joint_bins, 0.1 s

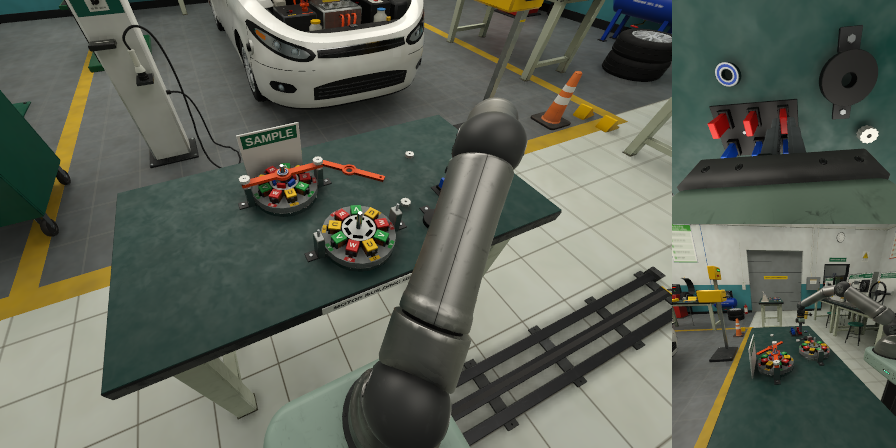R joints 48 53 -2 66 2 61 -50, 471 -498 50, 0 0 -100, 1 100 0, 9. Torso joints 503. Camera 4 119 671, 60 -26 -76, -40 -91 0

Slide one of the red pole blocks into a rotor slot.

128 128 128 128 128 128 128 0 128
